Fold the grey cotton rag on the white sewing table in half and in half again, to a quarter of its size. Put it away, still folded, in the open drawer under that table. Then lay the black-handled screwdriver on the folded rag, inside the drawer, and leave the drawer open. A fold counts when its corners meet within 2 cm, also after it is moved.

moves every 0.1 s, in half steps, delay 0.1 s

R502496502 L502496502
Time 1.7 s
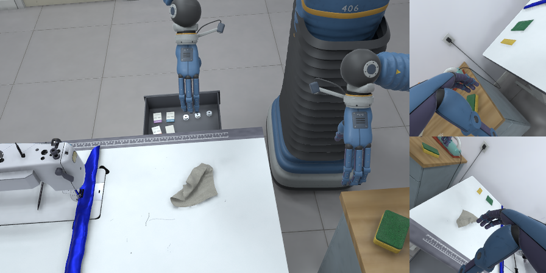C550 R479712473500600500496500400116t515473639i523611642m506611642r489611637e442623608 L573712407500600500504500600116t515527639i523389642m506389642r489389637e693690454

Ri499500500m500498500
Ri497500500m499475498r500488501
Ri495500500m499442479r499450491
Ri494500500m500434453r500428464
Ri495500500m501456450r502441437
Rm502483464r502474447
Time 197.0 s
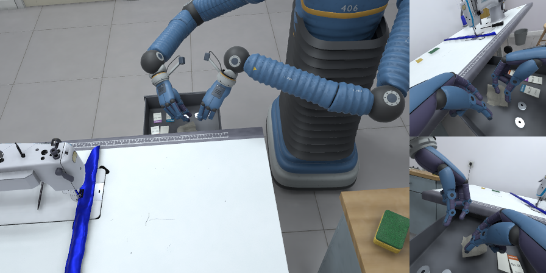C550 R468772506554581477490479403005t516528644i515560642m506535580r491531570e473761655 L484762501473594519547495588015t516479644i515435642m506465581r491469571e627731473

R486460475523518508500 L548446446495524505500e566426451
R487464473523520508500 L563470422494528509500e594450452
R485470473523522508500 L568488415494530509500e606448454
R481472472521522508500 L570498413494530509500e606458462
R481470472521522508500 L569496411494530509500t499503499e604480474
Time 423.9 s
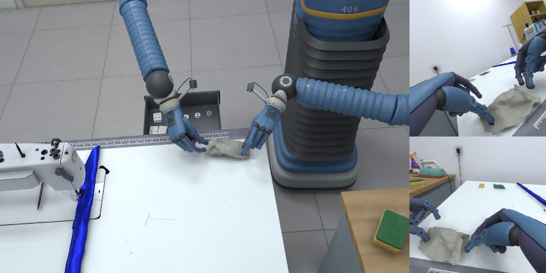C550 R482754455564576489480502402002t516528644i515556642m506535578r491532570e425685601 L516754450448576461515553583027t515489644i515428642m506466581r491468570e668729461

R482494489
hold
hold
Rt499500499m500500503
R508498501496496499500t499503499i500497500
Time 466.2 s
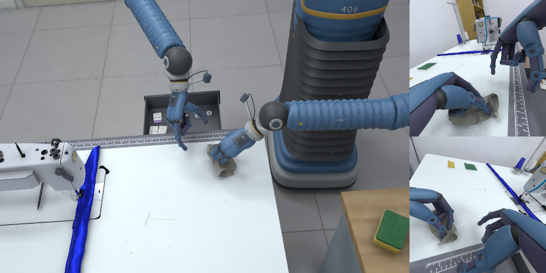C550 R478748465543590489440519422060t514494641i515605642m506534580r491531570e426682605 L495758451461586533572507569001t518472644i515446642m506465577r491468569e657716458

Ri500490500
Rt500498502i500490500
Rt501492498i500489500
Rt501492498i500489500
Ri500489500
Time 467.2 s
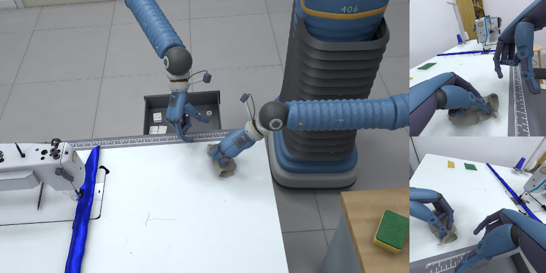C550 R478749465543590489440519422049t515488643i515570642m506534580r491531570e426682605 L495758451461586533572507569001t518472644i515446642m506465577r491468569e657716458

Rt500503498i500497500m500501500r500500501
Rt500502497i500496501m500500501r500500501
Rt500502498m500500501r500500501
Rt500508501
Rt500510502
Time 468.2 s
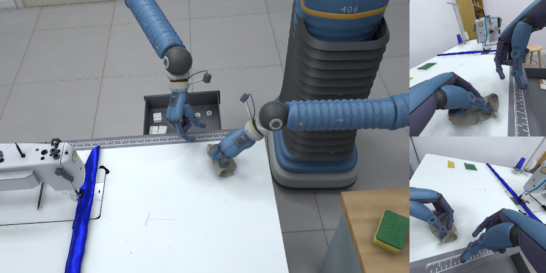C550 R478749465543590489440519422025t516510644i515564643m506535580r491531571e426682605 L495758451461586533572507569001t518472644i515446642m506465577r491468569e657716458

Rt499499500i500500499m500499500r500500499
Rt499502500i500501500r500500501
Rt499505500r500500501
Rt499504500
Rt499505500
Rt499502500i500497499
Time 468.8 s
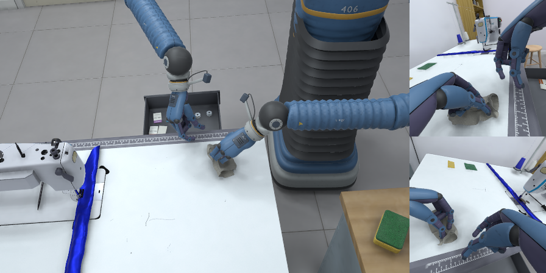C550 R478749465543590489440519422019t516515644i515564642m506536580r491531571e426682605 L495758451461586533572507569001t518472644i515446642m506465577r491468569e657716458

Rt499500500i499500500
Rt499503500
Ri500498500m500498499r500500499
Rt499505500m500499497r500501497
Rt498501500i500501500m500498501r500500501
Rt499502500m500499501r500500501
hold
Rt499502500
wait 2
R503496496500496498500
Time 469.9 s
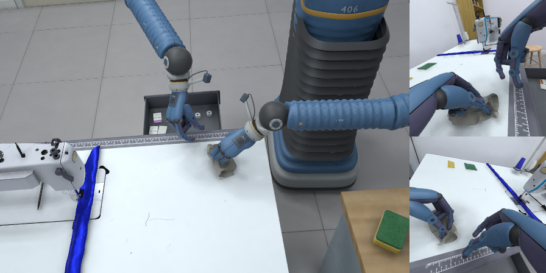C550 R478749465543590489440519422018t516517645i515564642m506536580r491532570e426682605 L495758451461586533572507569001t518472644i515446642m506465577r491468569e657716458

R506494491503488494500
R509492485504480489500
R512492480507476485500
R512490478507472485500
R513490474507470483500
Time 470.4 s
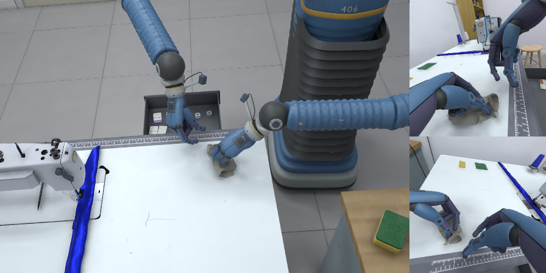C550 R480748462551586500455527415018t516517645i515564642m506536580r491532570e425683600 L495758451461586533572507569001t518472644i515446642m506465577r491468569e657716458

R512490476507470483500
R514490478507472485500
R513494484504478487500
R512498488502484490500
R513508494
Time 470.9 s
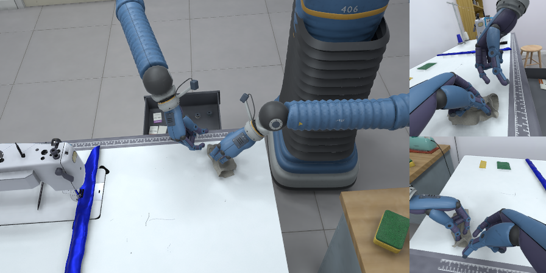C550 R483746457560578518481536409018t516517645i515564642m506536580r491532570e425685589 L495758451461586533572506569001t518472644i515446642m506465577r491468569e657716458

R517514497
R516518501502500500500
R514518501
R510516502
R508514503
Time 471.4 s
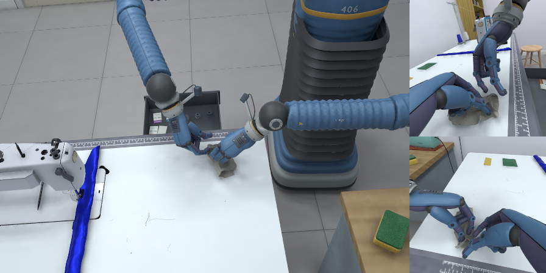C550 R487751456561577521483538409018t516517645i515564642m506536580r491532570e425687585 L495758451461586533572507569001t518472644i515446642m506465577r491468569e657716458

R503512507
R501512508
R498506512
R498502514
R495500515
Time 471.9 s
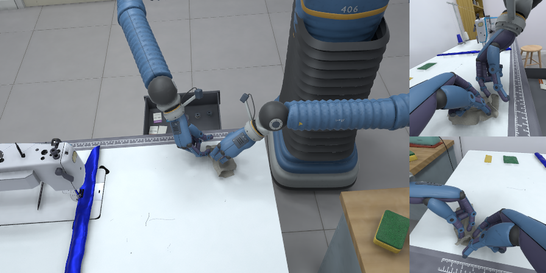C550 R487755458561577520483537409018t516517645i515564642m506536580r491532570e425687586 L495758451461586533572506569001t518472644i515446642m506465577r491468569e657716458

R495500515
R496498511
hold
hold
hold
R496488499
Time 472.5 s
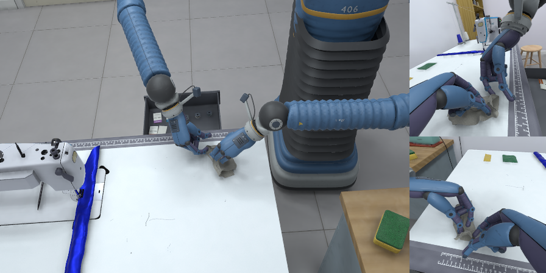C550 R485755460561577520483537409018t516517645i515564642m506536580r491532570e425686589 L495758451461586533572507569001t518472644i515446642m506465577r491468569e657716458

R489482496
R488482498496500501500
R492486499491504503500
R495490503485508503500
R499492506479510506500
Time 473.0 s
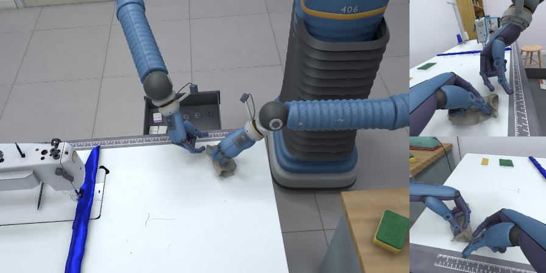C550 R483753459560578516481533408018t516517645i515564642m506536580r491532570e425685591 L495758451461586533572506569001t518472644i515446642m506465577r491468569e657716458

R503494509472514507500
R504496509468514507500e501496549
R504498509466514506500e506496546
R505496507466516506500e505492540
R509502508470514509500
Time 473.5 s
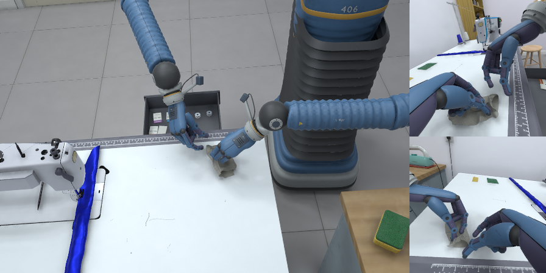C550 R482753459555582487468506405018t516517645i515564642m506536580r491532570e425683603 L495758451461586533572507569001t518471644i515446642m506465577r491468569e657716458

R511494506470512511500
R511504508474512512500e501520527
R511502506474512512500
R511502504472512511500
R515506507472512511500
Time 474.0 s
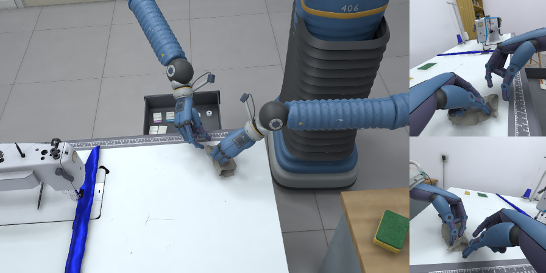C550 R484754459544580460458479411018t516517645i515564642m506536580r491532570e427685611 L495758451461586533572507569001t517471644i515446642m506465577r491468569e657716459

R513502504474512512500
R510500502478510510500
R507498497484506507500
R504498489491502503500
R503498482
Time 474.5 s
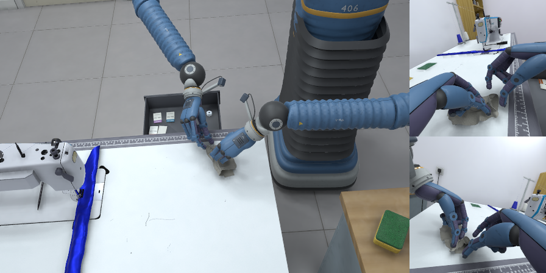C550 R486755458534574442454459421018t516517645i515564642m506536580r491532570e427693615 L495758451461586533572506569001t518471644i515446642m506465577r491468569e657716459

R504496480
R504496480
R502496480
R501496484
hold
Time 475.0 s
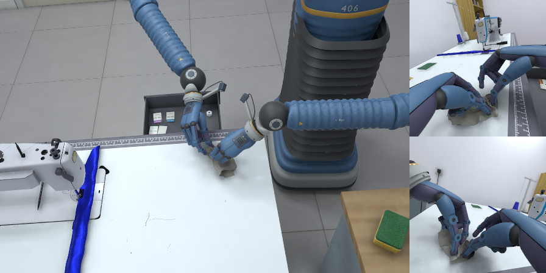C550 R486755453535574442454459421018t516517645i515564642m506536580r491532570e426692608 L495758451461586533572506569001t518471644i515446642m506465577r491468569e657716459

Rt499502500
Rt499503500
hold
R502496500500502500500t498503500
R502496500500508498500t498503500
R500496502503514494500t498504500
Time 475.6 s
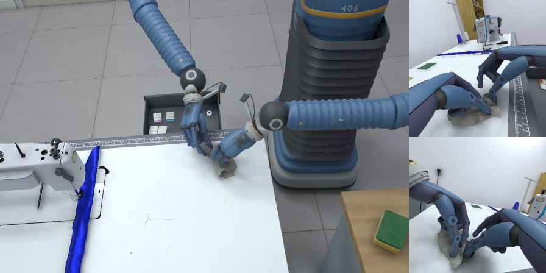C550 R486755452534574442454459421018t515517644i515564642m506536580r491532570e426692607 L495758451461586533572506569001t518471644i515446642m506465577r491468569e657716459

R497498504504520491500
R497498504504524489500
R497498504504528487500
R497498504504530487500t499503500
R497500504506532487500
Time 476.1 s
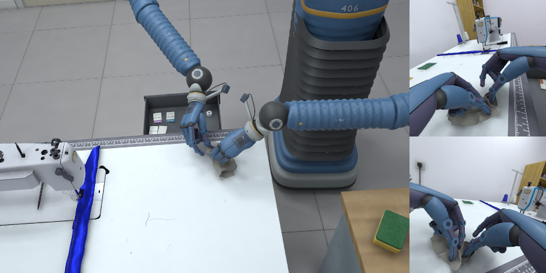C550 R485755452530573438436467430016t515519644i515564642m506536580r491532570e426692604 L495758451461586533572506569001t518471644i515446642m506465577r491468569e657716459

R497500504506530487500
R500498502504526489500
R498496502503518492500t499501500
R494496499503510494500
R492496497500506498500
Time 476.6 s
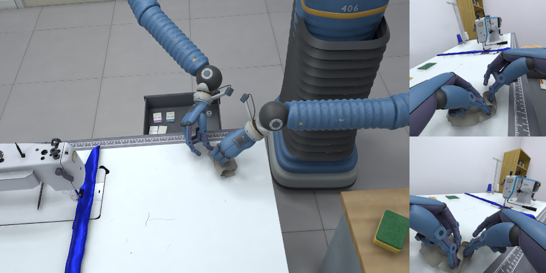C550 R483756453522573435418478447016t515519644i515564642m506536580r491532570e425691598 L495758451461586533572506569001t518471644i515446642m506465577r491468569e657716459

R489496494t499501500
R487496494
R487496494
R487496494
R487496494
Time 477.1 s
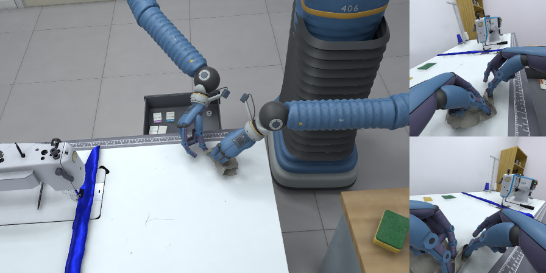C550 R480756451521573435416479449017t515518644i515564642m506536580r491532570e425691598 L495758451461586533572506569001t518471644i515446642m506465577r491468569e657716459

R491496496
R496496499
hold
Rt499503500
hold
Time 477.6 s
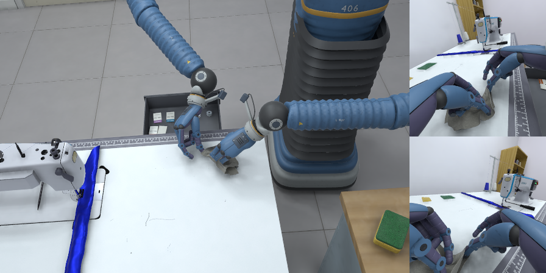C550 R478756450521573435417479449017t515518644i515564642m506536580r491532570e425691598 L495758451461586533572506569001t518471644i515445642m506465577r491468569e657716459

hold
Rt499504500 Li504492499
hold
Li504491500
Rt498503500 Li504488501
Li503488501
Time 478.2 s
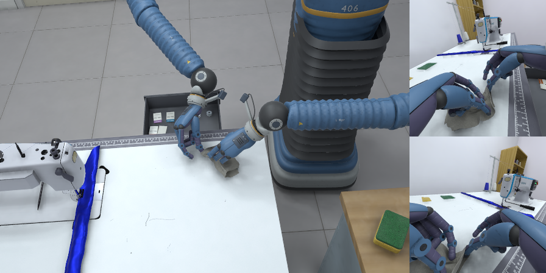C550 R478756450521573435417479449016t515519644i515564642m506536580r491532570e425691598 L495758451461586533572506569005t518471644i520437641m506465578r491468569e657716459

Li502490501
hold
hold
hold
R506496503
R511498506
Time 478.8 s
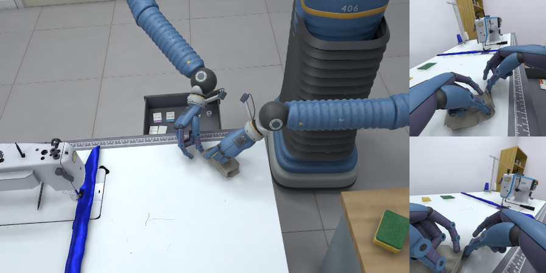C550 R478756450521573435417479449016t515519644i515564642m506536580r491532570e425691598 L495758451461586533572506569012t518471644i523424642m506465578r491468569e657716459

R513498508502498498500
R511498506t499500500
R507496505t500499500
hold
hold
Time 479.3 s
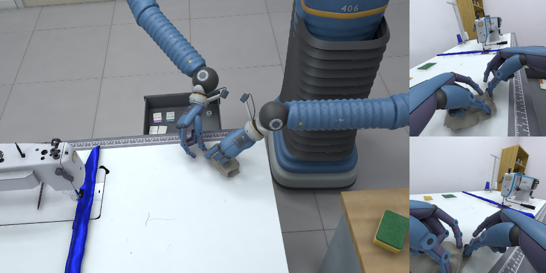C550 R480756451522573436417480448016t515519645i515564642m506536580r491532570e425691598 L495758451461586533572506569012t518471644i523424642m506465578r491468569e657716459

hold
L500502502503500496500
L500504502506502491500
L498504500511504486500
L498506500513504484500
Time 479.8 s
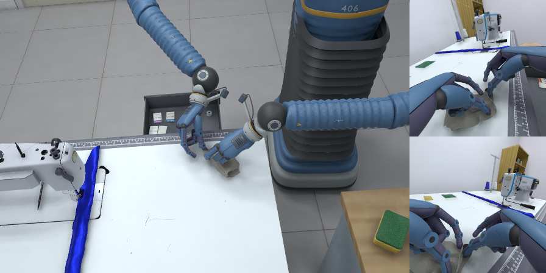C550 R480756451522573436417480448017t516518645i515564642m506536580r491532570e425691598 L495758451465587536573501568012t518471644i523424643m506465578r491468569e655715459

R502498500 L500506502513502486500
L500504502508502489500
L502506502503502492500i500499500
hold
hold
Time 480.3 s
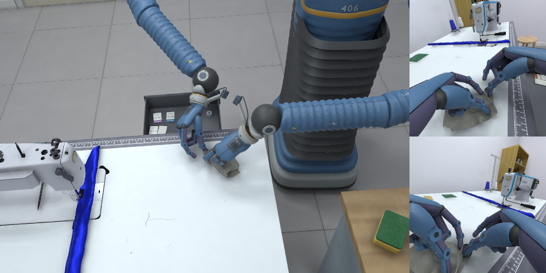C550 R480756451522573436417480448017t516518645i515564642m506536580r491532570e425691598 L495758451474586543574489566013t517472644i524424642m506465578r491468569e650712459

Li498498501
R502494502 Li498498502
R499494508 Li497498502
R495492515498500502500
R494492519 Li497498502
R495490517 L503508505
R496490511502498498500 Li499497501
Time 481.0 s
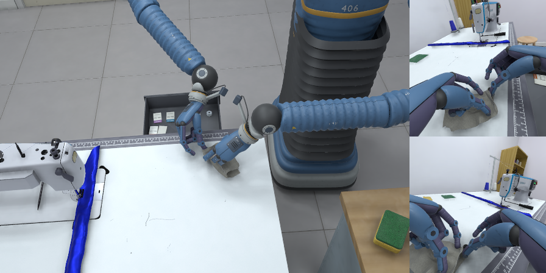C550 R479756454522573435417479449017t516518645i515564642m506536580r491532570e425691602 L495758451473586543574490566013t516472644i522423643m506465578r491468569e650712459

R494492509507494495500 Li500497500
R493490507512488492500 Li501497499
R491486506516484489500 Li501497499
R491482506516482489500
R493484507516482489500 Li500498501
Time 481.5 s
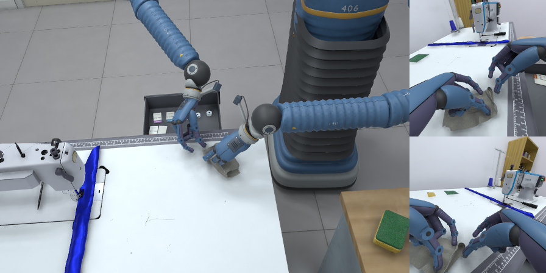C550 R477754456531576443420488441017t516518645i515564642m506536580r491532570e426691608 L495758451473586543574490566013t517472644i523423641m506465578r491468569e650712459

R495488505512486492500 Li500499502
R497490504507492495500e501506504 L502506502i499501502
R500492502505496497500e500508502 Li498502502
Re499500496 Li497502502
Li497501502
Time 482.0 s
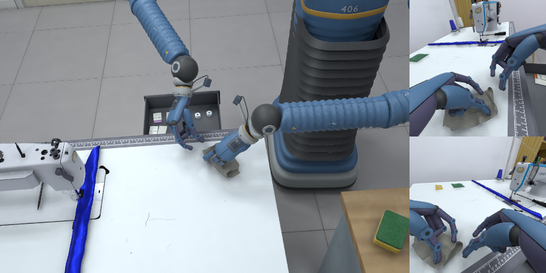C550 R476753458542579454427500432017t516518645i515564642m506536580r491532570e427692611 L495758451473586543574490567013t517472644i524424642m506465578r491468569e650713459

Li497500501
R502496500500500502500 Li498499500
R503492496501500506500 Li499498499
R505488493504502511500 Li500497499
R508484487507502519500 Li500497499
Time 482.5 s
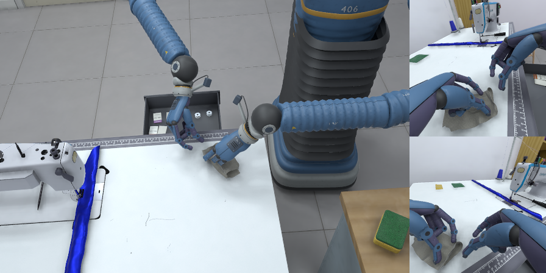C550 R476752457540580455427499432017t516518645i515564642m506536580r491532570e427691610 L494758451473586543574490566013t516472644i522424642m506465578r491468569e650713459

R509480481510502526500 Li500497500
R512480478511502528500 Li500497501
R512480478511502528500 Li500498502
R510488479508502522500 Li499501502
R507496481504502513500 Li499502502
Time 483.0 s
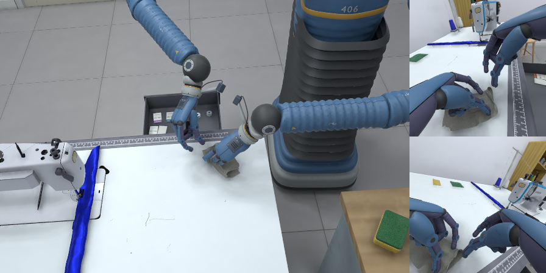C550 R478749453521590462427488433017t516518645i515564642m506536580r491532570e425689597 L495758451474586543574489566013t517472644i523423641m506465578r491468569e650712459

R507504481 Li498502502
R507510481 Li498501502
R506512489
R502512498 Li497499501
R502512502 Li497498500
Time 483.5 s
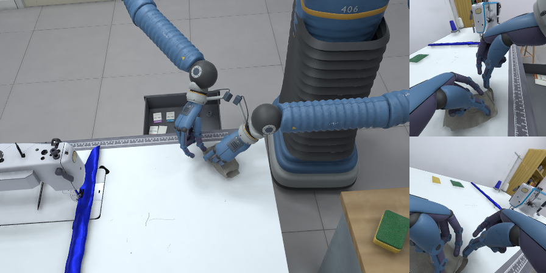C550 R479751448516592463427486433017t516518645i515564642m506536580r491532570e425688588 L495758451473586543574490566012t516472644i523425643m506465578r491468569e650712459

R501514504 Li498497499
R501514504 Li499496498
R501512504 L504508503
R501508504 Li500496500
R501506504 Li501497502
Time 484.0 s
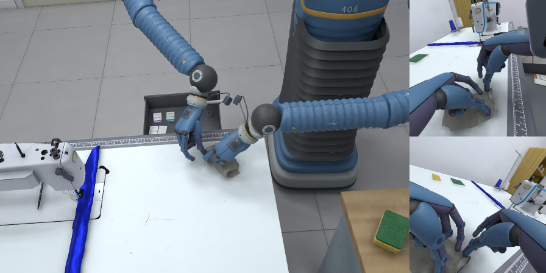C550 R478755448516592463427486433017t516518645i515564642m506536580r491532570e425688588 L495758452474586543574490566013t517472644i522423641m506465578r491468569e650713459

R501502504 Li501500503
Li501503503
hold
Rt498501500 Li499502502
Li497500501
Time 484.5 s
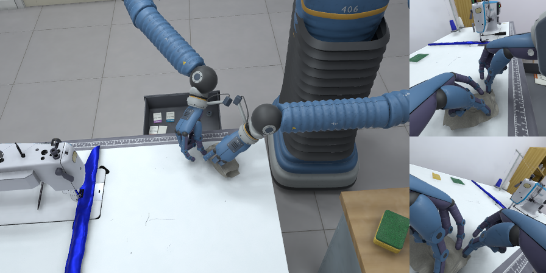C550 R478757449516592463427486433017t516518645i515564642m506536580r491532570e425688589 L495758451473586543574490567012t517472644i524425643m506465578r491468569e650712459

R502498500 Li496498500
R502500500 Li495496499
R502502500t497501499 Li495495498
Li496495498
Li499495499
Rt496501499 Li502495502
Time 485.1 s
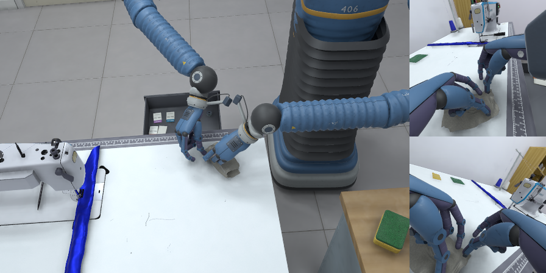C550 R479757449516592463427486433016t516519644i515564642m506536580r491532570e425688588 L494758452474586543574490566013t516472644i520423640m506465578r491468569e650713459

Li504500503
Rt496499499 Li505504503
Li504505502
R500502500t496498499 Li501504502
Li497500502
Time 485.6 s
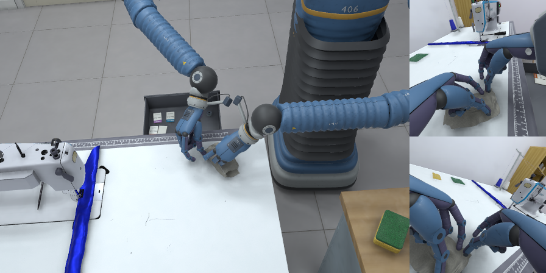C550 R479757449516592463427486433014t516521644i515564642m506536580r491532570e425688588 L495758451474586543574489566012t517472644i526426643m506465578r491468569e650713459

Li495497501
Rt495498499 Li495494499
L504502501i495491498
Rt495497499 L507494497503500496500i495492497
R500504500 L509486496i496491498
